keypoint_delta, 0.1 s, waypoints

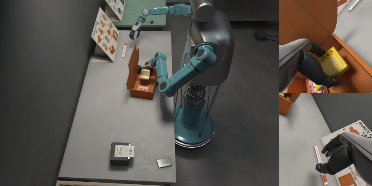R -62 1361 1796, -13 98 -12, -72 -18 -67, 32, tips 15 24 125, 21 71 125, 4 71 125. L 20 1407 1409, -2 100 0, 97 2 -22, 71, tips 15 -5 125, 21 -93 127, 4 -90 125. Base. Camera 1485, -1 76 65, 100 2 0

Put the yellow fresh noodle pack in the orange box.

R500500500503501502497499496t500500500i500500500m500500500 L501548499483500504512500497t499490500i500500500m500510499 B500500500
